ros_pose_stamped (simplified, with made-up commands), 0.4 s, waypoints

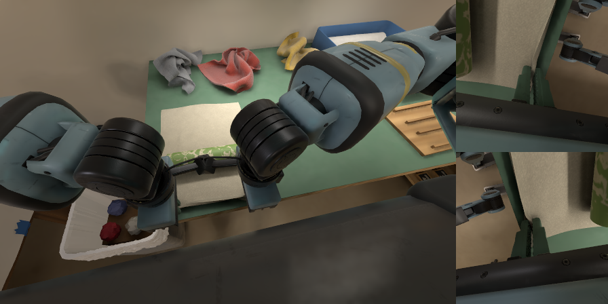R 325 -89 18, 1 -1 -100, 100 -2 1, 5. L 328 78 19, 0 0 -100, -100 1 0, 7. Base. Head -12 58. Camera 212 -14 393, 52 -11 -85, -21 -98 0
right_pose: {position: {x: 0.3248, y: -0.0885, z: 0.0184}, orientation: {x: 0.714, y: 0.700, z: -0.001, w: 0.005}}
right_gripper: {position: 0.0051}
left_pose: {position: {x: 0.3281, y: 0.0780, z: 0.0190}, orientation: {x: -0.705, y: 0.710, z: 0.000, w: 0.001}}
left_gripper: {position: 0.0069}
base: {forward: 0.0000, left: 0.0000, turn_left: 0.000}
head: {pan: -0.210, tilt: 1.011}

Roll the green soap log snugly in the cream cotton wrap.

right_pose: {position: {x: 0.3361, y: -0.0886, z: 0.0357}, orientation: {x: 0.714, y: 0.700, z: -0.001, w: 0.006}}
right_gripper: {position: 0.0028}
left_pose: {position: {x: 0.3396, y: 0.0782, z: 0.0357}, orientation: {x: -0.705, y: 0.709, z: 0.001, w: 0.002}}
left_gripper: {position: 0.0074}
base: {forward: 0.0000, left: -0.0001, turn_left: 0.000}
head: {pan: -0.209, tilt: 1.010}
